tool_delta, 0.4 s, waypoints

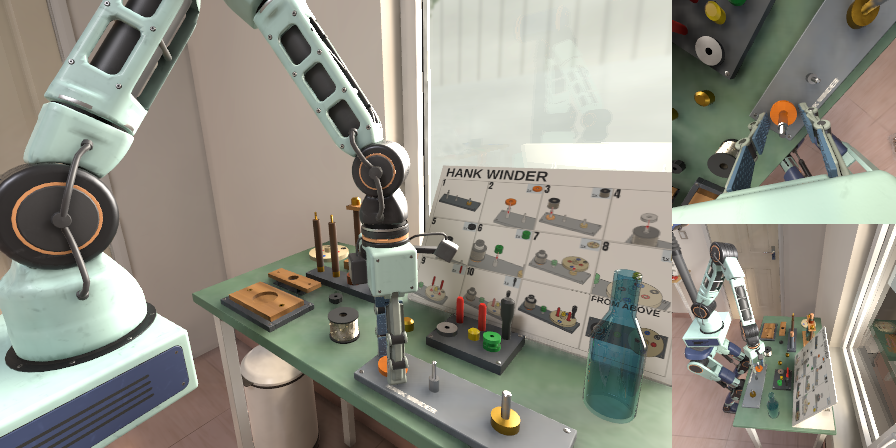R 56 342 473, 0 100 0, 10 0 -99, 53. Base. Camera 1157, -2 27 96, 100 8 0

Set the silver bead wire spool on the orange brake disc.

R495496444500500500501 B500500500
